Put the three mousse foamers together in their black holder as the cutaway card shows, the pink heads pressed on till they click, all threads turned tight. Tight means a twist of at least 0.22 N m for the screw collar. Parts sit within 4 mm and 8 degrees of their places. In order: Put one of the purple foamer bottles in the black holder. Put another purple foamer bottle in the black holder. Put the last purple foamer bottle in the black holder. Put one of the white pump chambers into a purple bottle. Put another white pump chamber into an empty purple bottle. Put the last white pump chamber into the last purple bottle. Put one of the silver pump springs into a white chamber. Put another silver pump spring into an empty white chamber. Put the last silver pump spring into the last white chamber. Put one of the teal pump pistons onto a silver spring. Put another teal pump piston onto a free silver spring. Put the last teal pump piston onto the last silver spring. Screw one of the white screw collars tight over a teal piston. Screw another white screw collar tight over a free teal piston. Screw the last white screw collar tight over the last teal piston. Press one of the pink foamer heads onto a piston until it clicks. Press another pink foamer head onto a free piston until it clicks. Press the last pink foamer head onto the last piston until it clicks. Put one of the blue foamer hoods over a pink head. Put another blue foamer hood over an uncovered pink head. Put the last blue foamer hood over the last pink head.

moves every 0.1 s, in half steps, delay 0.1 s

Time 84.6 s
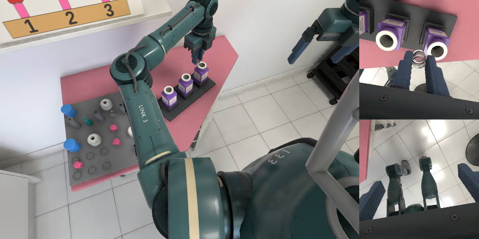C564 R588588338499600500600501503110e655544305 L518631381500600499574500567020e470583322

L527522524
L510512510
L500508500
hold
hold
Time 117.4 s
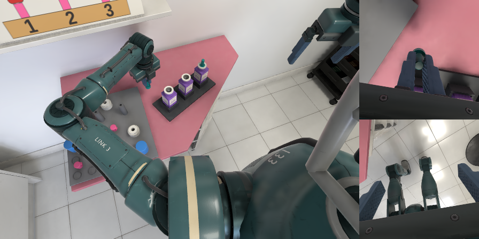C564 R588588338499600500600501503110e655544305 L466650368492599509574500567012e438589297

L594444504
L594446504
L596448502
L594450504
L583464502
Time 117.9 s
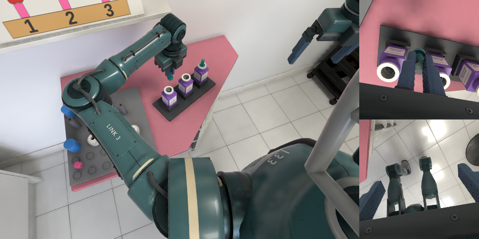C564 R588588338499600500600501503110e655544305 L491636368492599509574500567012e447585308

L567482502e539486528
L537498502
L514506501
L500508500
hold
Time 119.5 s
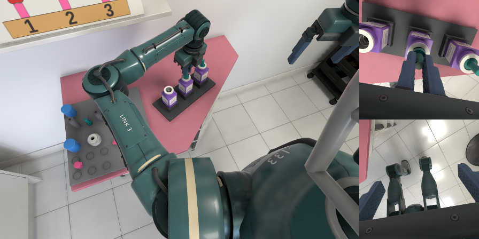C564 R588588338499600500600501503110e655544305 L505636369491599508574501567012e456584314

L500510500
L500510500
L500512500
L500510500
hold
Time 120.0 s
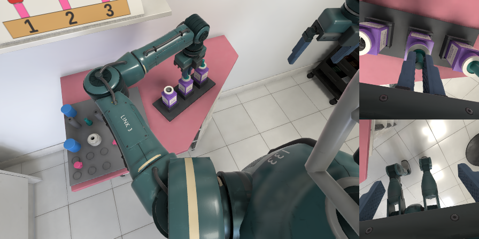C564 R588588338499600500600501503110e655544305 L505639369491599508574501567012e456586314

hold
L500502500500500500511
hold
hold
hold
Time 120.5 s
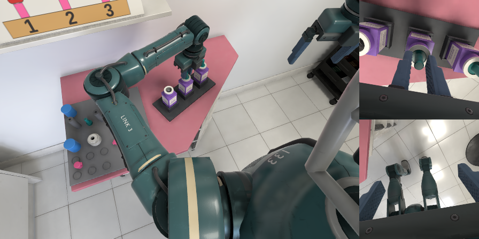C564 R588588338499600500600501503110e655544305 L505640369491599508574501567023e455586314

L497480498
L493448497
L472436490498496499503
L439452477498494499500
L411480467498492496500e434490445
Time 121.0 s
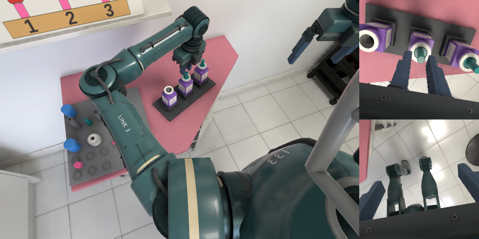C564 R588588338499600500600501503110e655544305 L501630367492599508573501569026e451582311

L399504460498492496500e427496431
L397516459498492496500
L398520462497494498500
L398522462497494498500
L398522462497492498500
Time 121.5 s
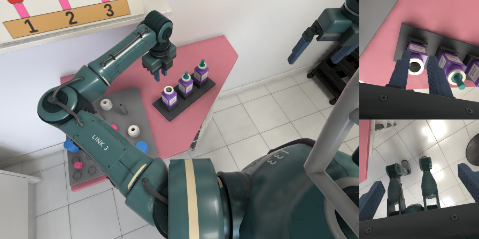C564 R588588338499600500600501503110e655544305 L478631358494600507569499573026e437583296

L398522462497492498500
L398522462497494498500
L397522459497494498500
L397522459500492497500
L398522462500492497500e479494437
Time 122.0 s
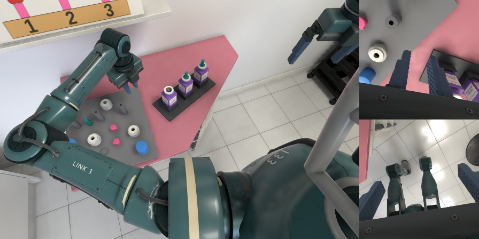C564 R588588338499600500600501503110e655544305 L451637348496600504564500577026e426585277

L396522460498492499500
L398520462497492498500
L399522460497492498500
L396522460497492498500
L399522460498494499500
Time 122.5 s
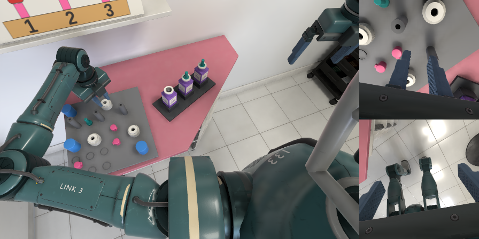C564 R588588338499600500600501503110e655544305 L422643336499600502558499582026e422585261

L408526465498494499500
L426532471498494499500
L451530481
L478520493
L496510499
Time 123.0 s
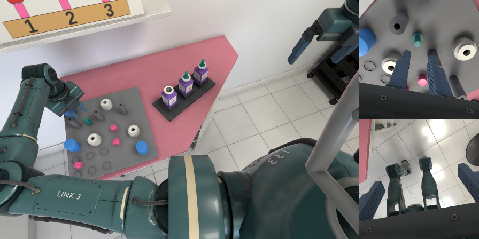C564 R588588338499600500600501503110e655544305 L403650329501600500554499584026e422585258

hold
hold
L500500500
hold
L500514500
L499540502
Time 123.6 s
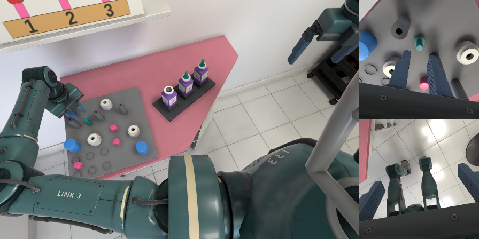C564 R588588338499600500600501503110e655544305 L403651329500600500554500584026e422585258

L499562502
L499568502
L500554500
L500532500
L500512500
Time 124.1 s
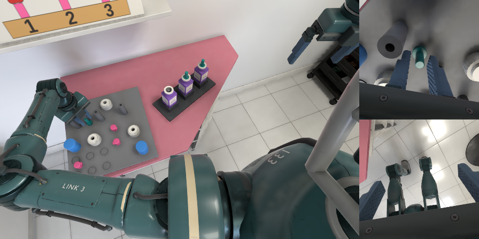C564 R588588338499600500600501503110e655544305 L402665329500600500554500584026e422588261

hold
hold
L500500500500500500483
hold
hold
hold
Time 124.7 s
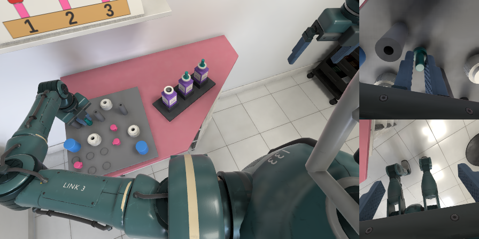C564 R588588338499600500600501503110e655544305 L402666329500600500554500584013e422588261

hold
L502500501500500500497
L502500501500500500497
L500500500500500500505
hold
hold
L500500500
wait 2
L508480493
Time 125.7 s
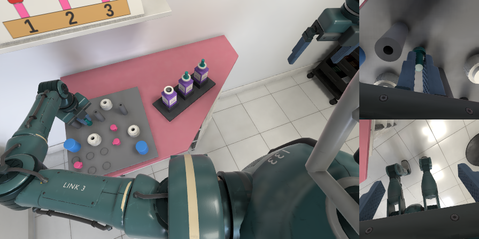C564 R588588338499600500600501503110e655544305 L402666329500600500554500584012e422588261

L518458487
L538440474
L559438468
L578442483
L590452503
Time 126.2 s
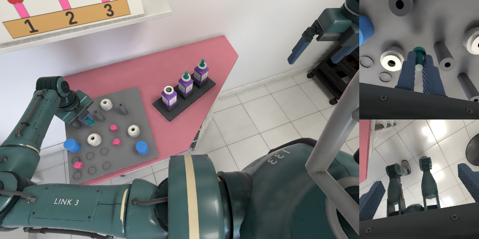C564 R588588338499600500600501503110e655544305 L412654324499600501554500584012e421585253

L598460522
L599464530
L598468537
L597470539
Re500500500 L597472542e508500563
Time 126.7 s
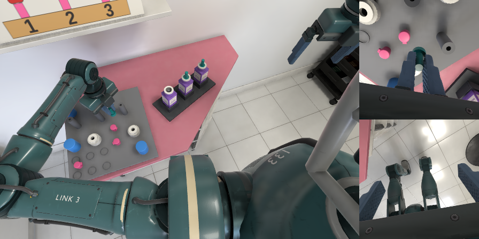C564 R588588338499600500600501503110e655544305 L437644331499600500554500584012e422585257

L597470542
L597470542
L596474541
L596472541
L596472541500500500500
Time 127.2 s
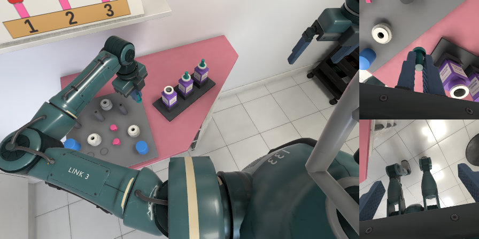C564 R588588338499600500600501503110e655544305 L462636342500600501554500584012e425585275

L596472541e539490582
L596474541e543486581
L582486535
L563502527
L534510515
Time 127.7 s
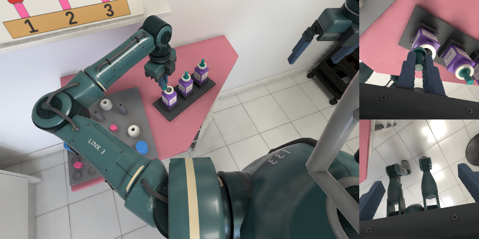C564 R588588338499600500600501503110e655544305 L485631351500600500554500584012e436583295

L512510504
L500506500
hold
hold
L500502500
L498506499
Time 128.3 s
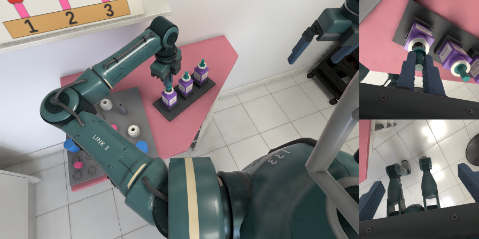C564 R588588338499600500600501503110e655544305 L488633353500600501554499584012e438584298

L497510500502500501500
L497510500
L499510502
L499510502
L500510500
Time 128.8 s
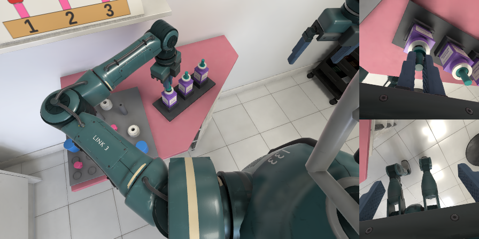C564 R588588338499600500600501503110e655544305 L487635353500600501554499584012e438585298

L500510500
L500510500
L500512500
L500512500
L500510500
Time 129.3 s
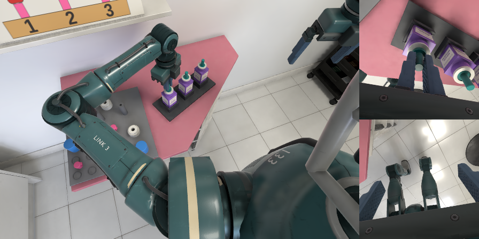C564 R588588338499600500600501503110e655544305 L487638353500600501554499584012e438586298

L500508500
L500510500
L500510500
L500508500
L500506500
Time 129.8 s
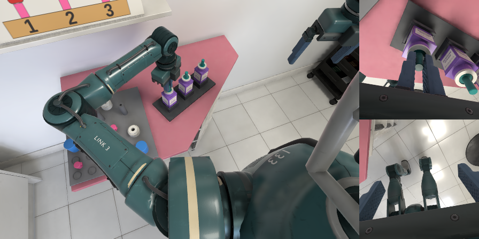C564 R588588338499600500600501503110e655544305 L487640353500600501554499584012e438587297

L500500500
hold
hold
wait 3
L500500500500500500511
hold
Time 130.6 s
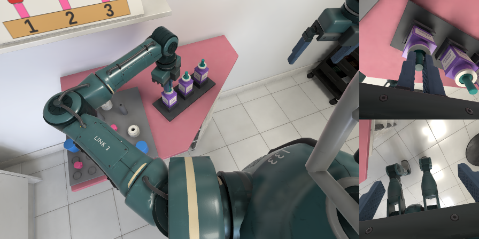C564 R588588338499600500600501503110e655544305 L487640353500600501554499584012e438587297

hold
hold
L500498500
L498474499
L494448495500500500537
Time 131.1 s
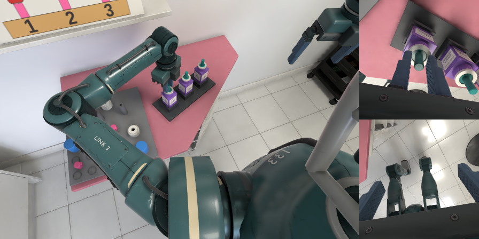C564 R588588338499600500600501503110e655544305 L487640353500600501554499584023e438587297

L473450476
L452474454
L437506442
L433530439498500499500
L432544438
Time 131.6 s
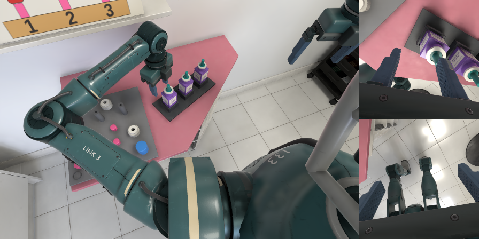C564 R588588338499600500600501503110e655544305 L479632345500600502554499584059e431585288

L432546438
L433546439
L433546439
L435548440
L440552444
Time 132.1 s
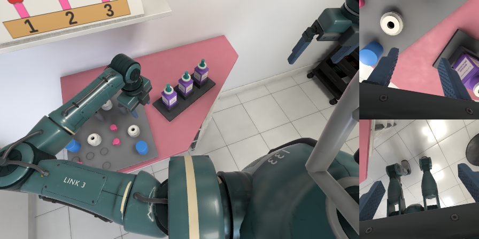C564 R588588338499600500600501503110e655544305 L461643329500600501554499584060e423586265

L454558458
L472558475
L487542490
L495522496
L500508500
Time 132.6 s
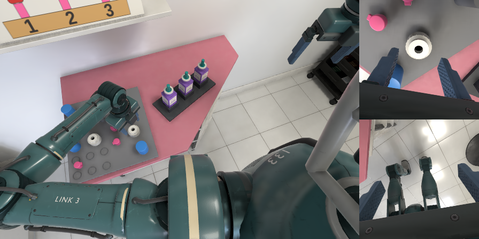C564 R588588338499600500600501503110e655544305 L451657319500600501554500584060e421585254

hold
hold
hold
L500520500
L499542502
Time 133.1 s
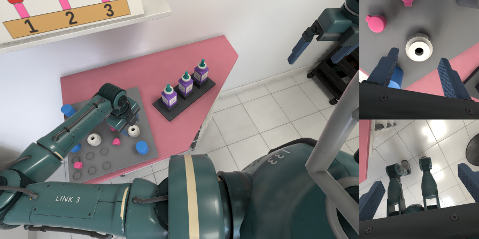C564 R588588338499600500600501503110e655544305 L451659319500600501554500584060e421586254

L500554500
L500552500498500499500
L500536500
L500518500
L500506500
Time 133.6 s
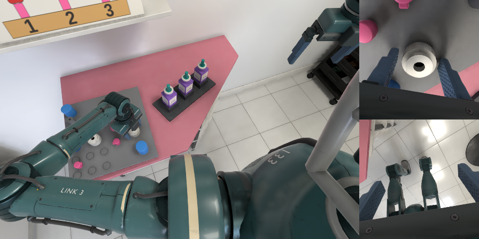C564 R588588338499600500600501503110e655544305 L451669320500600500555500584060e422588257

hold
hold
L500500500500500500475
hold
hold
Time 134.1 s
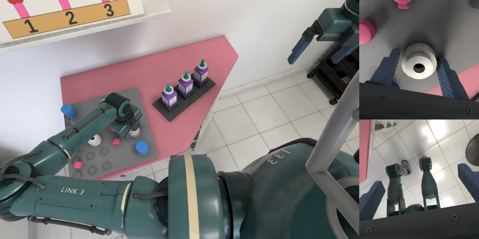C564 R588588338499600500600501503110e655544305 L451670319500600500554500584051e422588257

hold
hold
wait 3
L511478506
L527456511
L551440523500498500500
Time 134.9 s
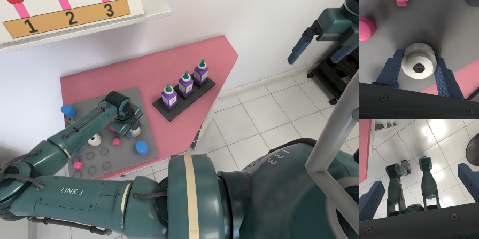C564 R588588338499600500600501503110e655544305 L453667320500600500554500584046e422588257

L570434531500496500500e507500549
L582432535500496500500e512496566
L587432536500496500500e517498572
L587434536500496500500
L587434536500496500500
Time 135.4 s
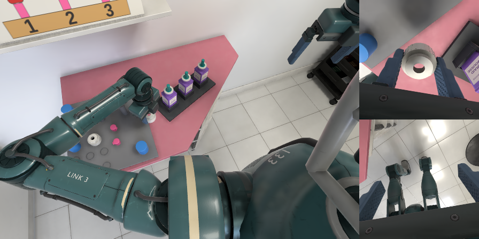C564 R588588338499600500600501503110e655544305 L472650328500600500552500586046e424587270

L587434539500496500500
L587434539500496500500
L587434539500496500500
Re501500498 L586436543500496500500e557476586
L583448553500496500500e566472584
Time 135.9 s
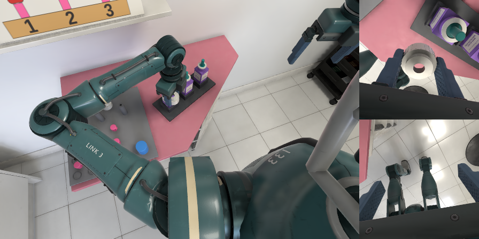C564 R588588338499600500600501503110e655544305 L494633338500600500548500588046e434586292

L580458566500496500500
L572472580500496500500
L563486591501496498500
L553502601503496500500
L542514605503496500500
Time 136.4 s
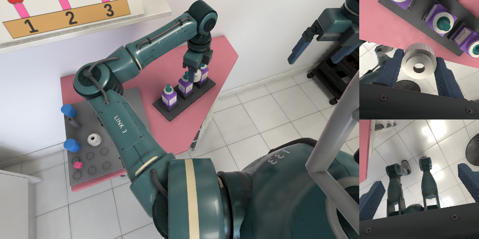C564 R588588338499600500600501503110e655544305 L513625358500600499545501589046e453581312

L536524606503496500500
L533528603503496500500
L525536584
L517542559504498501500
Re499500502 L506536531e527508508
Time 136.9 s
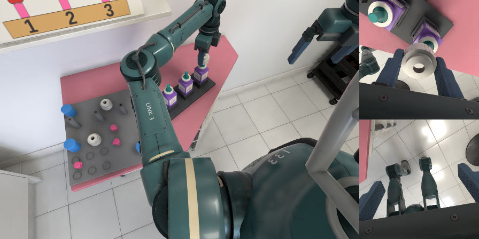C564 R588588338499600500600501503110e655544305 L522632383500600499542501591046e476583324

L500522513
L498508503
hold
hold
L498502499
L498506499498500499500
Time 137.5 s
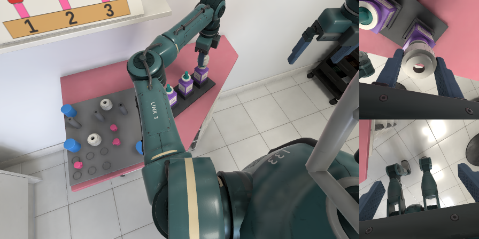C564 R588588338499600500600501503110e655544305 L522636385500600501542499591046e479584325

L498510499497500498500
L498510499
L500510500498498499500
L500508500500486500500
L500510500500472500500
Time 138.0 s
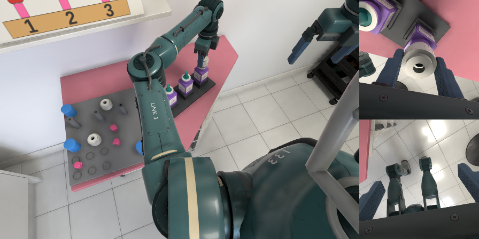C564 R588588338499600500600501503110e655544305 L522638385501600499541500591046e479585325

L500510500500466500500
L500510500500464500500
L500508500500464500500
L500508500500464500500
L500508500500464500500
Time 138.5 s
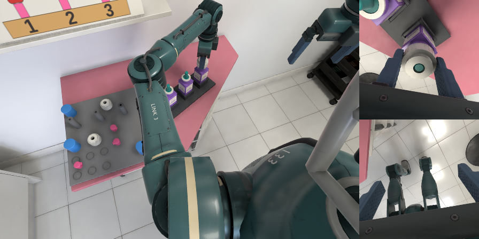C564 R588588338499600500600501503110e655544305 L522640385501600500513500599046e479587325

L500508500500464500500
L500508500500464500500
L500508500500464500500e498500499
L500508500500464500500e498498499
L500508500500468500500
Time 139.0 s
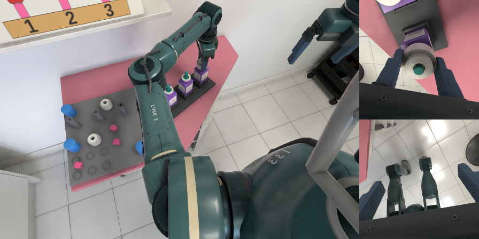C564 R588588338499600500600501503110e655543306 L522642385501600500477500597046e479588324

L500512500500478500500
L499516502
hold
hold
hold
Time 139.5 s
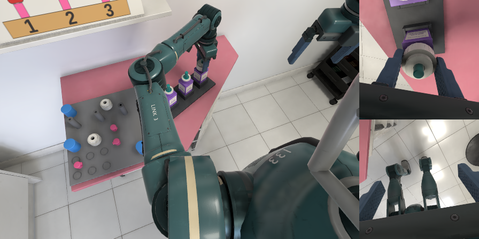C564 R588588338499600500600501503110e655543306 L522644385502600500465500594046e479589324

L500504500500506500500
L500504500500536500500
L500504500500574500500
L500504500502596501500
L500504500502602501500
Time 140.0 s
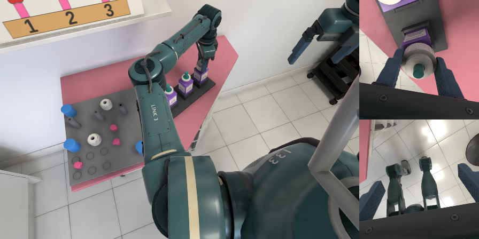C564 R588588338499600500600501503110e655543306 L522644385501600500489500599046e479589324

L500502500500600500500
L497502500500600500500
L499502502502602501500
L500504500502600501500
L500504500502600501500
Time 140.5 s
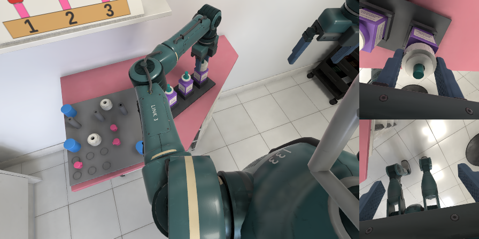C564 R588588338499600500600501503110e655543306 L522644385501600500571499571046e479590324

L499504502503600500500
L499502502501602498500
L500502500500602500500
L500502500502602501500
L500504500502598501500
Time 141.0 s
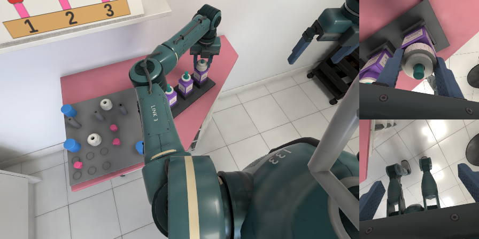C564 R588588338499600500600501503110e655543306 L522644385501600500599499489046e479590324

L500504500500600500500
L500502500500600500500
L500502500503600500500
L498504499503598500500
L499504502500598500500
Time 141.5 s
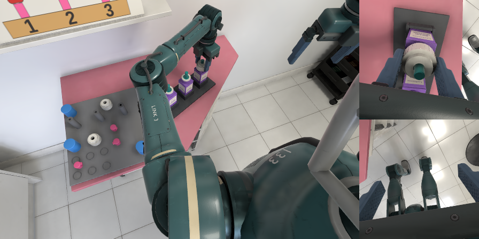C564 R588588338499600500600501503110e655543306 L522644385501600500553500415046e479590324

L499504502500598500500
L499504502502600501500
L500502500503600500500
L499502502502600501500
L499502502502598501500
